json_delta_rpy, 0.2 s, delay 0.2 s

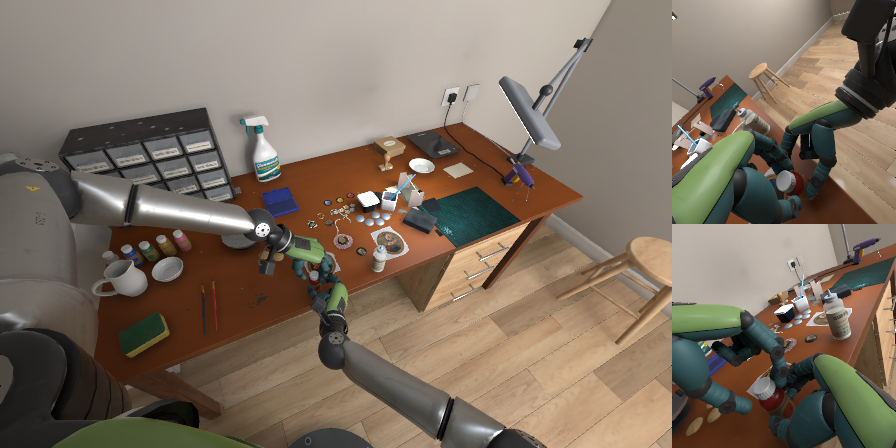R 454 248 37, 30 84 -46, 94 -34 0, 24, tips 15 28 124, 24 68 125, 5 68 125, -10 40 59, -21 39 53. L 454 257 79, -2 -3 -100, -54 84 -1, 32, tips 15 -23 124, 24 -70 125, 6 -71 125, -10 -41 64, -21 -39 57. Camera 122 34 702, 62 29 -73, 42 -91 0

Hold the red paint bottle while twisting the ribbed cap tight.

{"right": {"grip": 0.10, "middle": {"middle_x": 0.4, "middle_y": 1.0, "middle_z": 0.4}}, "left": {"position": {"x": -0.7, "y": -0.7, "z": 0.5}, "rotation": {"roll": 0.9, "pitch": -0.1, "yaw": 8.3}, "ring": {"ring_x": 0.1, "ring_y": 1.1, "ring_z": 0.8}, "little": {"little_x": 0.1, "little_y": -0.5, "little_z": 1.3}}}
